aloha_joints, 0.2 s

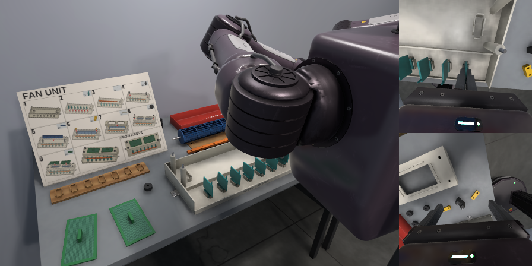R joints 122 53 -133 101 -70 15 -133, 484 -319 130, 0 0 -100, -100 5 0, 110. L joints 98 -11 -115 81 -65 11 13, 411 -111 47, 0 0 -100, 18 -98 0, 3. Torso joints 700. Base. Camera -198 417 569, 81 -30 -51, -34 -94 1
[1.707, -0.185, -2.002, 1.414, -1.138, 0.199, 0.220, 0.03, 2.123, 0.920, -2.322, 1.760, -1.221, 0.260, -2.324, 1.00, 0.700, 0.000, 0.000, 0.000]

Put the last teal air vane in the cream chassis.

[1.694, -0.191, -2.010, 1.404, -1.131, 0.192, 0.217, 0.00, 2.123, 0.920, -2.322, 1.760, -1.221, 0.260, -2.324, 1.00, 0.700, 0.000, 0.000, 0.000]
